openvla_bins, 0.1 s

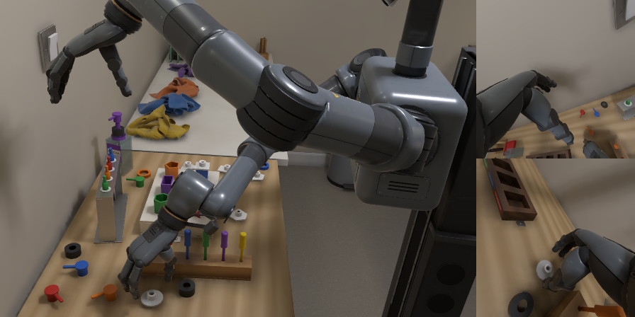R -186 266 993, -6 88 47, -81 23 -54, 61, tips 16 8 124, 27 86 125, 6 85 125, -13 40 66. L -265 -124 846, -6 88 47, 98 -4 21, 96, tips 17 13 122, 29 -106 123, 6 -107 125, -18 -107 121. Base. Camera 764, 6 -88 -47

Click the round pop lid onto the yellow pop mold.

128 130 129 128 128 128 142 128 128 128 128 128 128 128 128 128 128 128 128 128 128 128 128 128 128 255 128 128 128 128 128 128 128 128 128 128 128 128 128 128 128
